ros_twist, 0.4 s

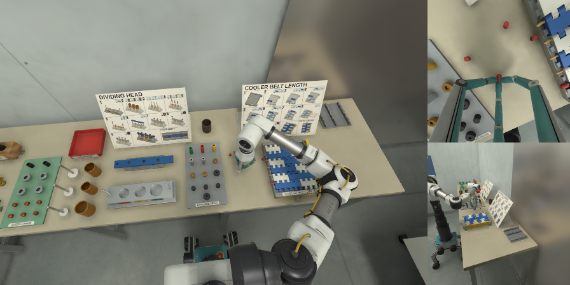R 457 -188 36, 0 -1 -100, -87 -48 0, 5, tips 0 -11 199, 10 7 199, -2 1 198. Base. Head -6 60. Camera 68 -14 997, 49 -5 -87, -10 -99 0

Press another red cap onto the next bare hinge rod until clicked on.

twist: {linear: {x: -0.066, y: -0.112, z: 0.016}, angular: {x: -0.05, y: -0.03, z: -1.24}}
gripper: {position: 0.000}
thumb: {thumb_x: 0.000, thumb_y: 0.000, thumb_z: 0.000}
index: {index_x: 0.000, index_y: -0.002, index_z: 0.000}
middle: {middle_x: 0.000, middle_y: 0.000, middle_z: 0.000}
cmd_vel: {linear: {x: 0.000, y: 0.000}, angular: {z: 0.000}}
head: {pan: 0.00, tilt: 0.00}
